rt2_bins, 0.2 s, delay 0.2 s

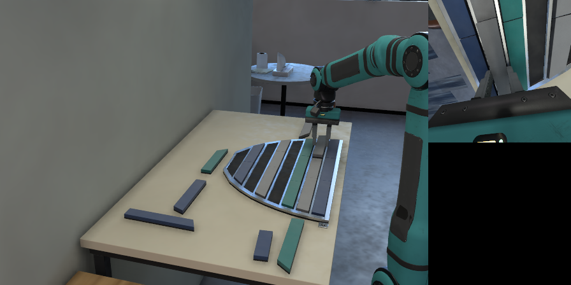R 404 -435 841, -1 1 -100, 99 14 -1, 32. Camera 70 1096 1449, 41 -84 -37, -90 -44 -1

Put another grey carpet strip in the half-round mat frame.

0 128 129 127 128 128 128 255
